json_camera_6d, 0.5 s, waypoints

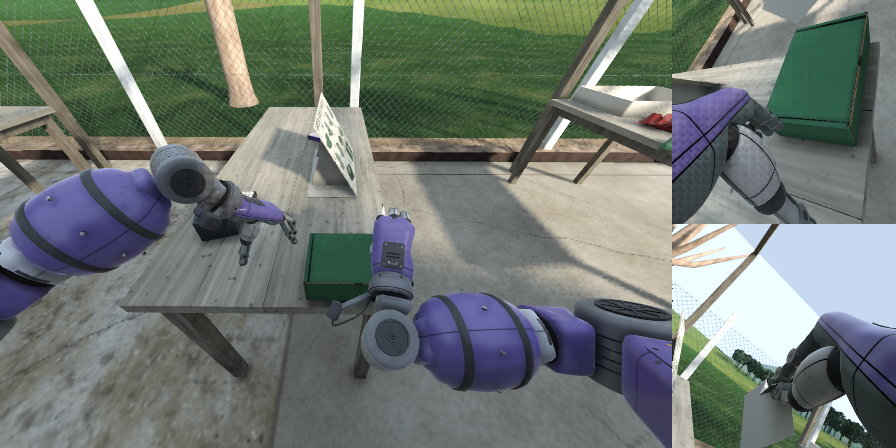R 100 -1 452, 21 -29 94, 5 -95 -30, 0, tips 16 43 124, 23 50 126, 5 46 122, -12 48 120. L -144 54 487, -6 79 60, -76 35 -55, 96, tips 15 12 123, 21 -105 125, 4 -106 125, -12 -106 122. Base. Head 0 43. Camera 1291, 0 -73 -68
{"right": {"position": [0.100, -0.001, 0.452], "rotation": [-0.977, -0.111, 0.183, 0.051, -0.952, -0.302], "gripper": 0.000, "thumb": [0.016, 0.043, 0.124], "index": [0.023, 0.050, 0.126], "middle": [0.005, 0.046, 0.122], "ring": [-0.012, 0.048, 0.120]}, "left": {"position": [-0.144, 0.054, 0.487], "rotation": [0.646, 0.494, -0.582, -0.761, 0.353, -0.545], "gripper": 0.096, "thumb": [0.015, 0.012, 0.123], "index": [0.021, -0.105, 0.125], "middle": [0.004, -0.106, 0.125], "ring": [-0.012, -0.106, 0.122]}, "base": [0.000, 0.000, 0.000], "head": [-0.003, 0.749]}

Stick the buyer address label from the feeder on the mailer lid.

{"right": {"position": [0.072, 0.014, 0.451], "rotation": [-0.947, -0.166, 0.276, 0.077, -0.949, -0.306], "gripper": 0.000, "thumb": [0.020, 0.061, 0.116], "index": [0.019, 0.032, 0.118], "middle": [0.005, 0.046, 0.122], "ring": [-0.012, 0.049, 0.120]}, "left": {"position": [-0.074, 0.030, 0.510], "rotation": [0.348, 0.587, -0.731, -0.932, 0.131, -0.338], "gripper": 0.096, "thumb": [0.015, 0.012, 0.123], "index": [0.021, -0.106, 0.124], "middle": [0.004, -0.107, 0.125], "ring": [-0.012, -0.106, 0.122]}, "base": [0.000, 0.000, 0.000], "head": [-0.003, 0.749]}
